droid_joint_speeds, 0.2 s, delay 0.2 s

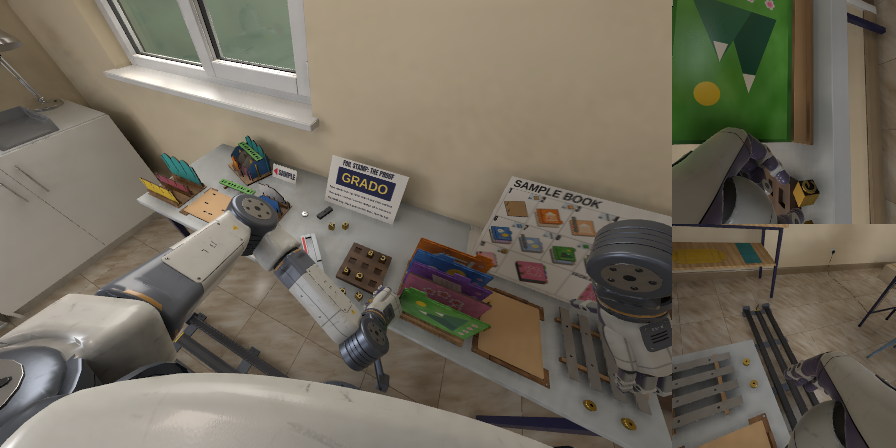R joints -21 119 4 139 -90 93 34, 298 -431 1007, 30 -27 -92, -86 -49 -14, 96, tips 15 -12 123, 21 106 124, 4 106 125, -13 107 122, -28 104 102. L joints 68 5 -123 115 4 -88 61, 374 -57 799, 52 31 -80, -52 86 0, 15, tips 15 -26 124, 15 -68 125, 7 -43 74, -10 -40 66, -21 -39 59. Torso joints 719. Base. Head 10 50. Camera 126 13 1426, 63 11 -77, 17 -99 0

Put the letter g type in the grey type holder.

[0.01, 0.00, -0.01, 0.00, 0.00, 0.00, 0.00, 0.00, 0.000, 0.000, 0.000, 0.000, 0.000, 0.000, 0.000, 0.000, 0.000, 0.000, 0.000, 0.000, 0.000, 0.000, 0.000, 0.00, 0.00, 0.00, 0.00, 0.00, 0.00, 0.00, 0.84, 0.000, 0.000, 0.000, 0.000, 0.000, 0.000, 0.000, 0.000, 0.000, 0.000, 0.000, 0.000, 0.000, 0.000, 0.000, 0.000, 0.000, 0.000, 0.00, 0.00, 0.00]
